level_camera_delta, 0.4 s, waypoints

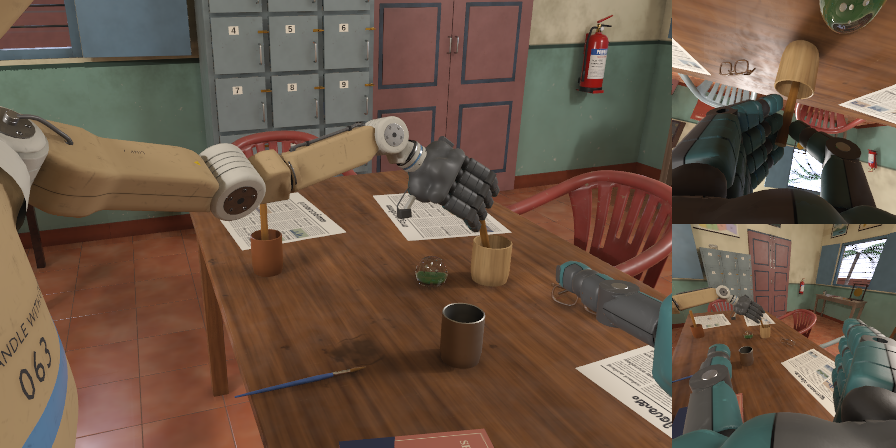R 319 250 483, 22 7 97, 97 -5 -22, 156, tips 0 -96 181, 43 93 184, 14 93 184, -14 93 184, -43 93 184. L 293 417 1178, 76 61 22, -43 23 88, 6, tips 0 20 180, 43 -12 183, 14 -12 183, -14 -12 183, -43 -12 183. Camera 601, 0 36 93, 100 1 0

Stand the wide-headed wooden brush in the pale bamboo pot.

R500500500500500500500 L500499500500500500503t500501500i500499500m500499500r500499500l500499500
